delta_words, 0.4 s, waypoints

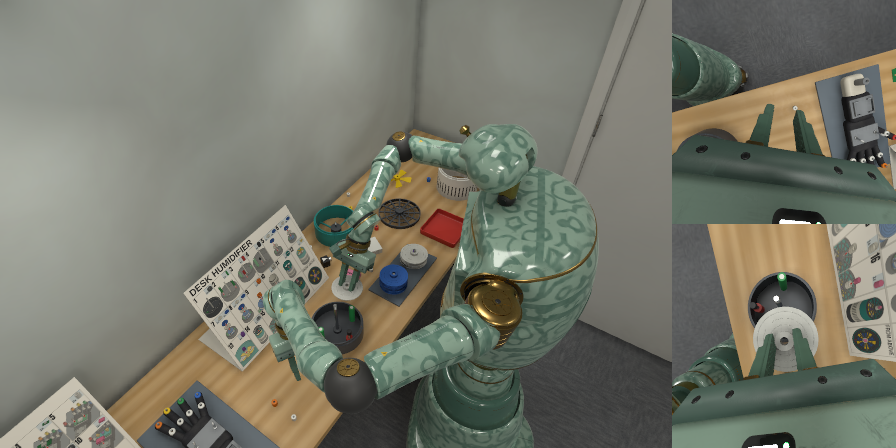R -30 1080 867, -26 92 -31, -80 -2 59, 25. L -135 1037 571, 14 94 -31, -91 -1 -42, 28. Base. Camera 1251, -4 69 72, 100 6 0

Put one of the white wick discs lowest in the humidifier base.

R left 36 down 9 near 50 close 25 L right 0 B500500500
